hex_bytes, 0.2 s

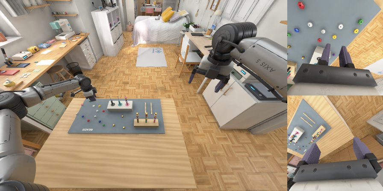R 256 270 308, 0 100 0, 85 0 -53, 94. L -395 577 483, 0 100 0, -32 0 95, 28. Base. Camera 701, 0 75 66, 100 0 0

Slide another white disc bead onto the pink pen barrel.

80080080080080080000092986F9D2800800800B40800800800
